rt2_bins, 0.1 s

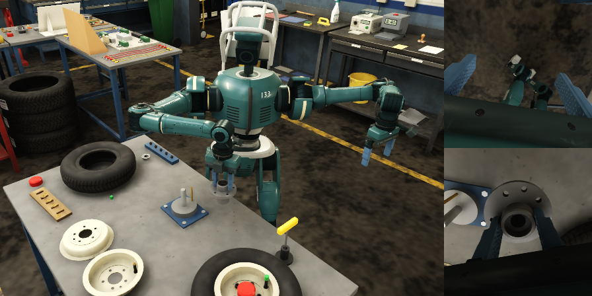R 432 -110 173, 0 1 -100, 43 90 1, 44. L 373 428 245, 0 0 -100, 52 -85 0, 110. Base. Camera 1402 -141 922, -85 2 -53, 2 100 1

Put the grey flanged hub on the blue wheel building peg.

0 123 121 132 128 128 128 177 128 128 128 128 128 128 0 128 128 128
